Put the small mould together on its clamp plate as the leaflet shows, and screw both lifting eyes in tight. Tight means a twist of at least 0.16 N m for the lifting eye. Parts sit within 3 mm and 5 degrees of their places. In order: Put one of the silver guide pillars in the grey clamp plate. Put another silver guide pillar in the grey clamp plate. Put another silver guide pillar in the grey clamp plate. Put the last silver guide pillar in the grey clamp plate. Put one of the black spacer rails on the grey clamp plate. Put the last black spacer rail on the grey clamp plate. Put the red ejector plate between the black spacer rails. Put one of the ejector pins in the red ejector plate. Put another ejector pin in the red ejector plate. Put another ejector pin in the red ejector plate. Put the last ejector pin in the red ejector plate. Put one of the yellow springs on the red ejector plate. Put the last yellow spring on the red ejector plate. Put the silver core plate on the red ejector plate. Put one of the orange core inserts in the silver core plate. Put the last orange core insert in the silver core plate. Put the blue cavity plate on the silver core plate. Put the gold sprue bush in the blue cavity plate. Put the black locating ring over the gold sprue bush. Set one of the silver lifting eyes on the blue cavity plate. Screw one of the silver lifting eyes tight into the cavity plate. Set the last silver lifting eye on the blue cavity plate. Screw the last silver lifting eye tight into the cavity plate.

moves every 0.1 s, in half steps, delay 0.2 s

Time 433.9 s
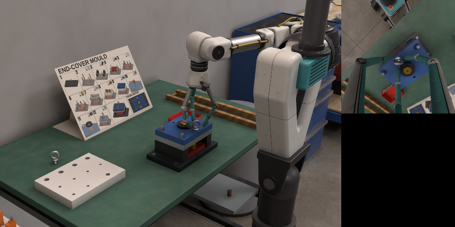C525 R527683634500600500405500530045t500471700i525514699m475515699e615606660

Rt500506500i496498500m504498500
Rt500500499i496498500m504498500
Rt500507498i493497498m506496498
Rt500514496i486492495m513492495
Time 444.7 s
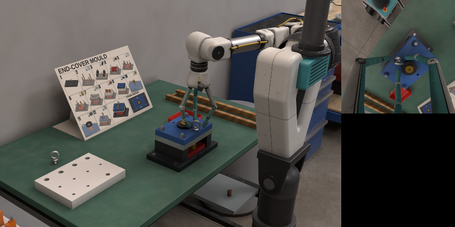C525 R527683634500600500410500543046t500470699i526514700m474515699e615606660

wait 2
R501496496
R501496494t500502500i497499500m502499500
Rt500508500i492496500m507496500
Rt500511500i489494500m510494500
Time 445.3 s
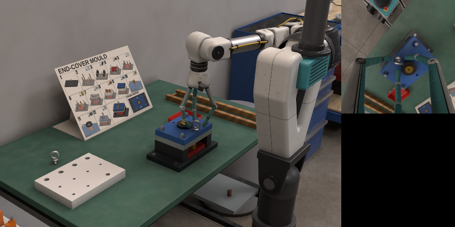C525 R527683634500600500409500542046t500470699i526514700m474515699e615606660

Rt500511500i489494500m510494500
Rt500501500i497498499m503498499
Rt500506498i493496497m507496497
Rt500511496i487492494m513493495
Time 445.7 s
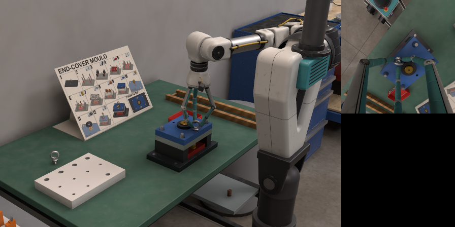C525 R527683634500600500409500542022t500481700i514508700m485508699e614606660

Rt500515495i483490493m517490493
R498496498500506500500t500511496i489495496m510494496
R496496501502542502500t500511496i492498497m509494496
R496496501502582502500
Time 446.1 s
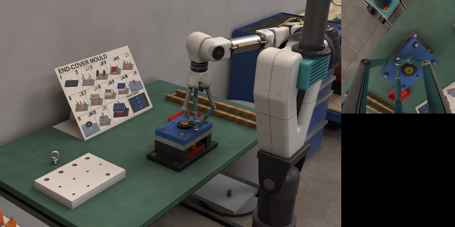C525 R527683634500600500410500543005t500485697i504500695m494504696e614606660

R498496500502614502500t500513497i490498497m513492495
R500494500500628500500i489497496m512493495e506502499
R500494500500632500500t500510498i488497496m512492495
R500494500500634500500t500511497i486496496m512491495
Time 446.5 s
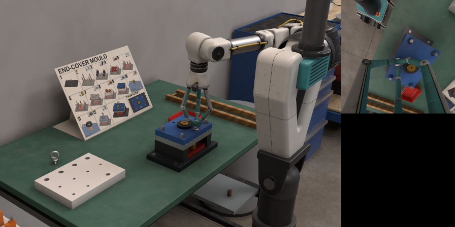C525 R527683634500600500430500571001t500491696i504498695m495504696e614607659

R500496500502634500500i486496495m513491494
R502496500502634500500t500512496i485496495m513490494
R502496500502634500500e510502500
R502496500500628500500m513490494
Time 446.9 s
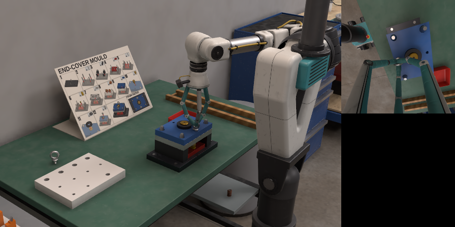C525 R527683634501600500497500600000t500492697i505498696m496504697e614608659

R504496499500592500500t500512496i484495494
R504496499500552500500m514490493
Rt500513496
hold
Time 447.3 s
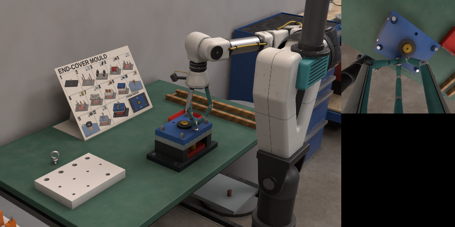C525 R527683634500600499565500576000t500492697i505497696m497504697e615609659

Ri483496494
hold
Rt500510496i486498495m511491494
Rt500498499i499506499m497499499
Rt500484501i515514502m483507502
Rt500480501i520517503m478510502
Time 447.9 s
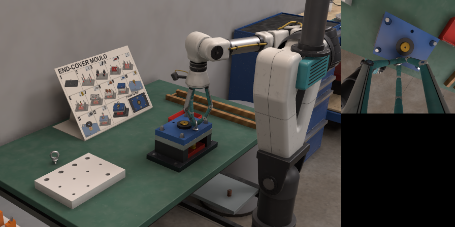C525 R527683634500600499569500573000t500491698i505497697m497504697e615609659

Rt500484502i521519504m480510502
Rt500494501i513514502m491505501
Ri503503500m498501500
Ri498498500
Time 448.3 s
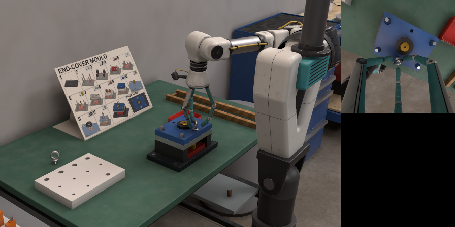C525 R527683634500600499569500573047t500471699i527515700m474515699e615609659

Ri496496500
hold
hold
hold
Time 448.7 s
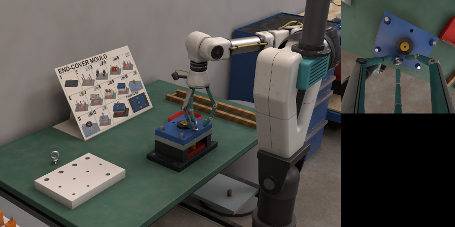C525 R527683634501600499569500572047t500471700i526515700m474515699e615609659

R501498496500454500500
R501498496500408500500
R499498496500372500500
R499496496500360500500e507488503
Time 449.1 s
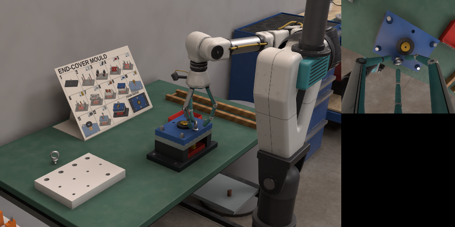C525 R527683634501600499553500585046t500471700i526515700m474515699e615609659

R499496496500356500500
R500496498500356500500
R502498498500356500500
R502498498500356500500e509486502
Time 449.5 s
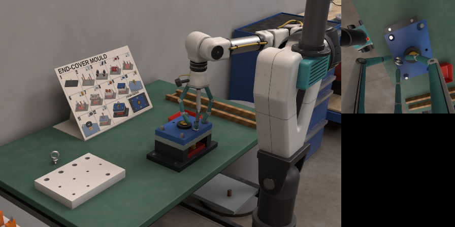C525 R527683634501600500475500597046t500471700i526515700m474515699e614608659

R502496498500354500500
R499496496500354500500
R499496496500356500500
R500498498500364500500
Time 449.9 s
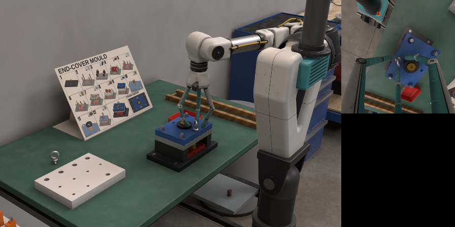C525 R527683634500600500412500547046t500471700i526515700m474515699e614606660

R502498498500402500500
R502498498500444500500
hold
hold
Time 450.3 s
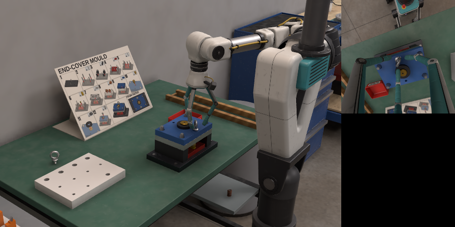C525 R527683634500600500401500487046t500471700i526515700m474515699e615606660

hold
hold
Rt500506500i495497500m504498500
Rt500512500i490494500m509495500
Rt500512500i489494500m510494501
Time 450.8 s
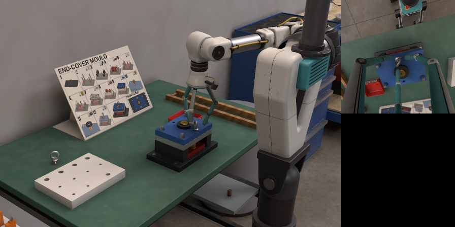C525 R527683634500600500401500484046t500471700i525514700m474515699e615606660

Rt500505500i495497500m510494501
Rt500505500i495497500m504497500
Rt500502500i497498499m503499499
Rt500507497i490494496m508495496
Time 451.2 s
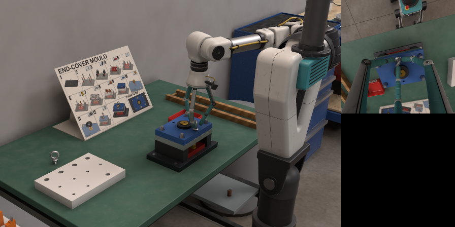C525 R527683634500600500401500484021t500484700i516509700m485509701e615606660

Rt500511495i484490493m515491493
R502498498500526500500m514491494
R503498497500570500500t500510497i485489493m514490494e506498499
R503496497500610500500i488490494m512490494
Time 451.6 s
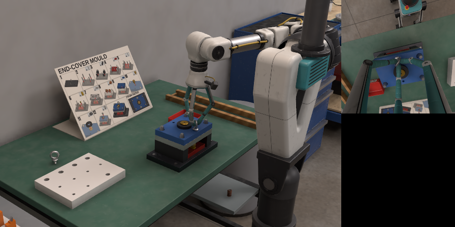C525 R527683634500600500401500487003t500492696i505506697m494506696e615606660

R503496497500634500500t500510497i487490494m512489494
R503496495500642500500t500510497i486491494m511488495
R503496495500646500500e506506499
R501496494500646500500t500511496m506485496
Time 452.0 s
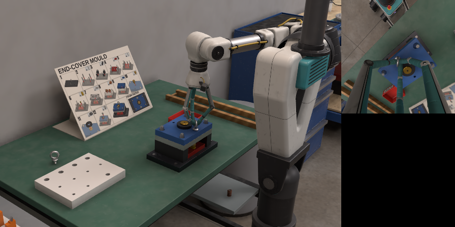C525 R527683635500600500414500551002t500493697i505502696m501510695e615607659

R500496492500646500500i485495494m502483497
R498494492500646500500t500513496i484494494m503484496
R496494493500648500500e504502499
R494494493500632500500
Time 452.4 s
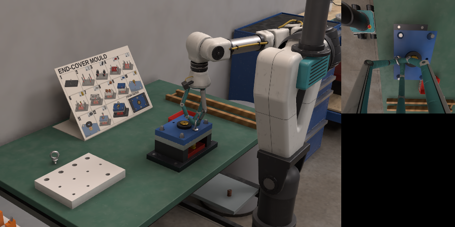C525 R528683635501600500479500598006t500493697i506499697m510511693e615608659

R499498496500486500500t500513496i481495493m497483499
R498498498
hold
Rt500513495i479496492m498482498
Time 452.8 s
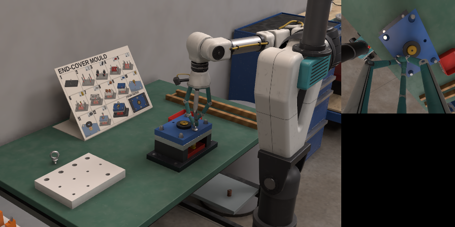C525 R528683634501600500508500600008t500495697i508497698m514511692e615608659

hold
Ri480495492m503490497
Rt500505498i487499495m497493500
Rt500490501i503507500m483502504
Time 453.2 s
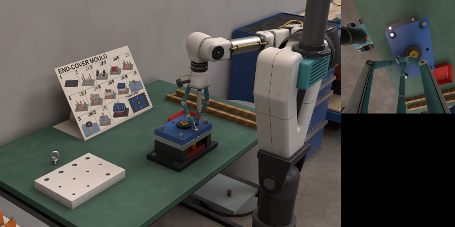C525 R528683635501600500493500600006t500496697i507497698m513511693e615608659

Rt500479502i514514501m471508506
Rt500478503i515515502m469509507
Rt500483502i512510502m472505505
Rt500495500m486495501
Rt500501500i501501500m496493500
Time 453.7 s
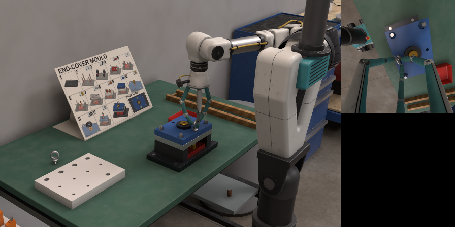C525 R528683634501600500493501600037t500474700i521511699m483519699e615608659

Rm501495500
Rt500502500
hold
hold
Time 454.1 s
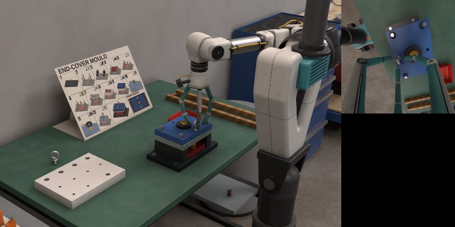C525 R528683634501600500493501600040t500473700i523513700m477513700e615608659

R501474496t500495500i504502500m496502500
R499452496500496500500t500490500i509505500m491505500
R491442498502478502500t500485500i513507500m487508500
R482448502502456502500t500484500i515508500m486509500
R472464502502438502500t500484500i515509500m485509500
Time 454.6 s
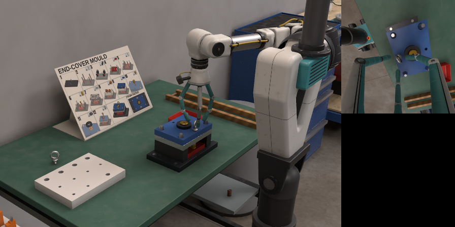C525 R527678634500600500490500600061t500463700i531518700m468518700e615606660

R462480506502430502500t500484500i515509500m485508500
R458490505503426503500t500484500i515509500m485508500
R456496506503424503500t500483500i515509500m485508500
R457498508503422503500t500483500i515508500m485509500
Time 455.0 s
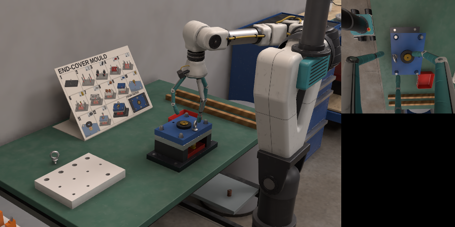C525 R522674636499600501454499589105t500441700i551530700m449529700e610605660

R457498508503422503500t500484500i515508500m486509500
R457498508505424503500t500485499i514508499m487508499
R460496505505428503500
R474496502504448501500t500495500
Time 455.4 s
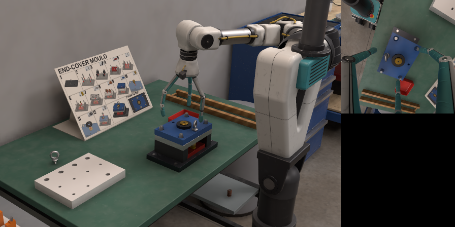C525 R514674637497600501421496561150t500418700i571541700m430541700e605606660

Ri501501500m498501500
R496498499
hold
hold
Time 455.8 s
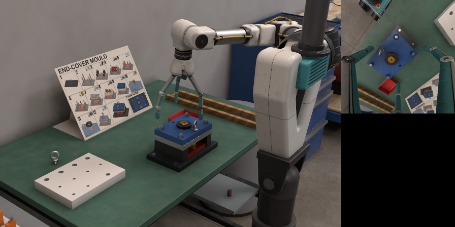C525 R511673638496600502409495541161t500413700i575543699m425543699e602606660

hold
R498518498e506500501
R492538500
R488548501
R486546501
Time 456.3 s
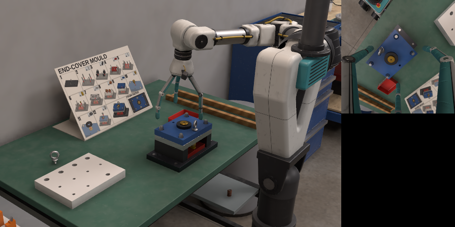C525 R511675638496600502409495541161t500413700i575543699m425544699e602606660

R490530500
hold
hold
hold
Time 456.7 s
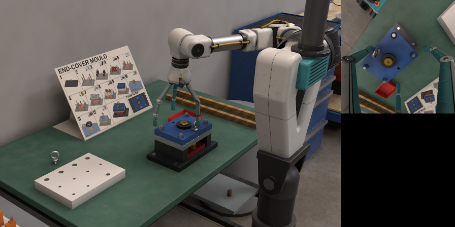C525 R508682639496600502409495541161t500413700i575543699m425544699e600609660

hold
R496498499
R492496500
R486496501
R484496502t500501500
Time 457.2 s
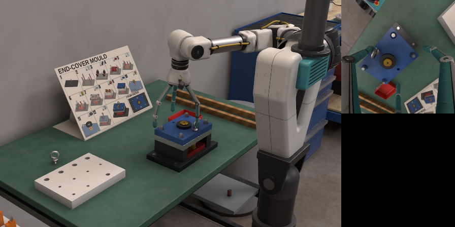C525 R508683639496600502409495541161t500413700i575543699m425544699e600609659

R484498504
R484496504t500505501
R482496504t500508502
R480494504t500510502
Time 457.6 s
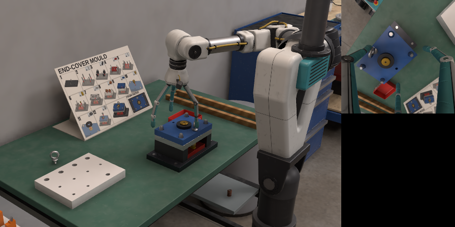C525 R506683640496600502409495541165t500407698i575543699m425544699e598610659

R479494505500500502500t500513503
R477494505t500517504
Rt500520505
Rt500524506
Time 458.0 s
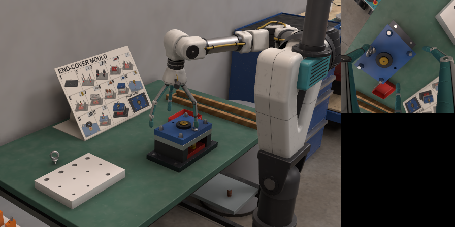C525 R505683640496600502409495541168t500402696i575543699m425544699e596610659

Rt500527507
Rt500529508
Rt500532508
Rt500532508
R498490498t500533507
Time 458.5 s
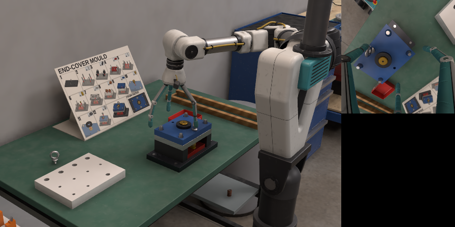C525 R504683640496600502409496541169t500402696i575543699m425544699e596610659

R518486490t500533507
R530466487
R526436488
R513426493
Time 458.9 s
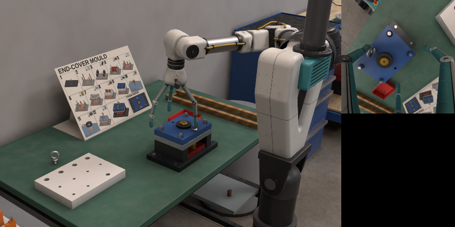C525 R507682640496600502409495541162t500412699i575543699m425544699e599609659

R501442496t500514502
R503474495t500491499
Rt500482497
Rt500483497
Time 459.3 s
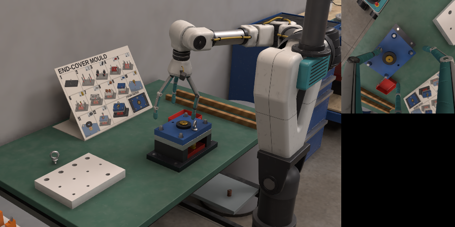C525 R509673639495600502409494541147t500434703i575543699m425544699e601606660

Rt500491498
hold
hold
R500478498t500499500
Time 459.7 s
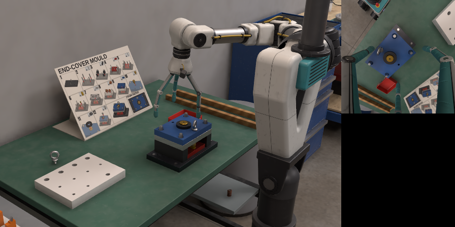C525 R509673639495600502409495541160t500414700i575543699m425543699e601606660

R500462498
R499462496
hold
R501490496
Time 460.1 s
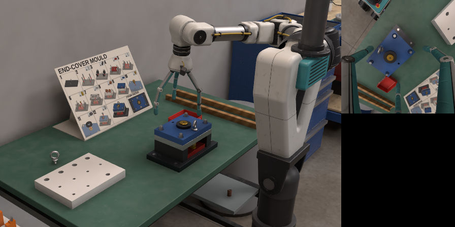C525 R509668639495600502409494541161t500413700i575543699m425544699e601604660

hold
hold
hold
B502502500
B507506500
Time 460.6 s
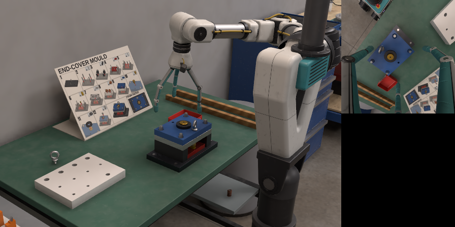C525 R509668639495600502409495541161t500413700i575543699m425543699e601604660

B510510500
B508508500
hold
B501501501
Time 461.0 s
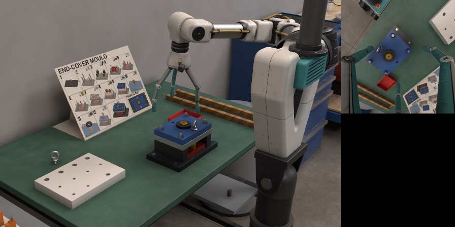C525 R505668639495600502409495541161t500413700i575543699m425544699e596604660

B501501500
B502501500
B503502500
B503503500
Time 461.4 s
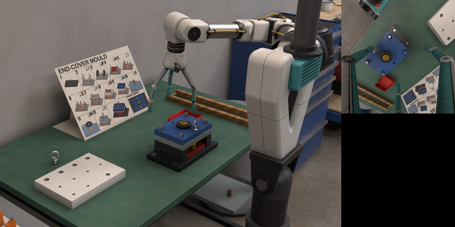C525 R505667638495600502409495541161t500413700i575543699m425543699e596604660

B504504500
B505505501
B505506500
B505506500
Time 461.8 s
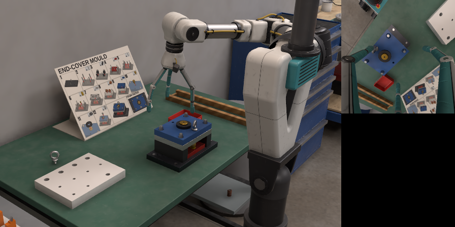C525 R503668638495600502409495541161t500413700i575543699m425543699e594604660

B506506500
B507506501
B507506501
B507507500
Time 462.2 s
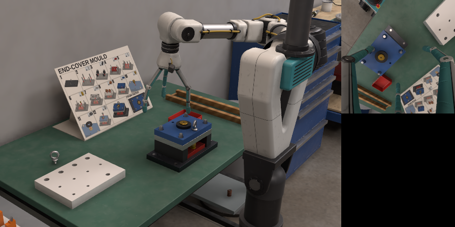C525 R499667637495600502409495541161t500413700i575543699m425543699e589604659

B507507500
B508507500
B508508500
B508508500
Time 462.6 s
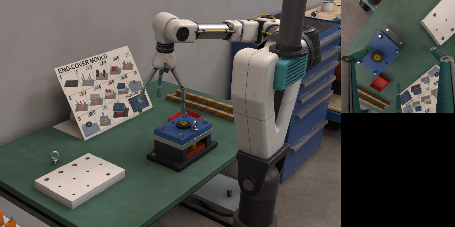C525 R494667637495600502409495541161t500413700i575543699m425543699e585604659

B508508501
B508507501
B507507500
B507507500
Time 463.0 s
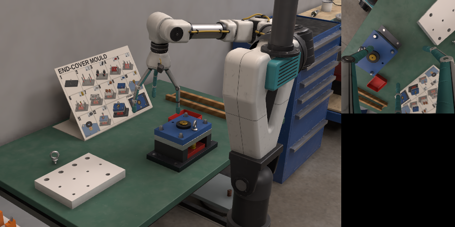C525 R489667636495600502409495541161t500413700i575543699m425543699e580604658

B507507501
B507507501
B507507500
B507506500
